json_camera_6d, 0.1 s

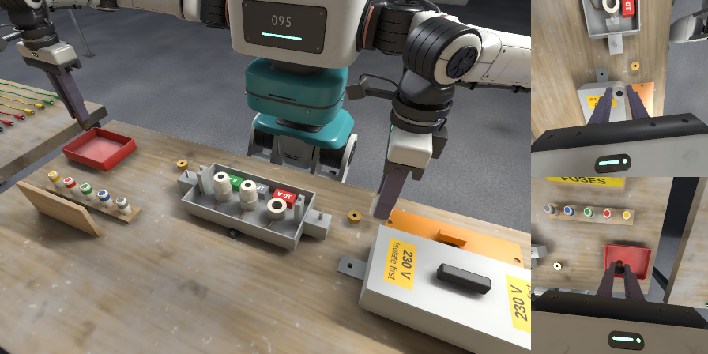R -460 -157 727, 3 73 68, -88 -31 37, 20. L 206 46 512, 2 73 68, 37 -64 67, 34. Base. Camera 521, -2 -73 -68
{"right": {"position": [-0.460, -0.157, 0.727], "rotation": [-0.477, 0.607, -0.636, -0.879, -0.306, 0.366], "gripper": 0.020}, "left": {"position": [0.206, 0.046, 0.512], "rotation": [-0.929, -0.235, 0.285, 0.369, -0.640, 0.674], "gripper": 0.034}, "base": [0.000, 0.000, 0.000]}

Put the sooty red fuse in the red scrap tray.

{"right": {"position": [-0.506, -0.162, 0.749], "rotation": [-0.482, 0.605, -0.634, -0.876, -0.316, 0.364], "gripper": 0.014}, "left": {"position": [0.206, 0.046, 0.512], "rotation": [-0.929, -0.234, 0.286, 0.369, -0.640, 0.674], "gripper": 0.024}, "base": [0.000, 0.000, 0.000]}
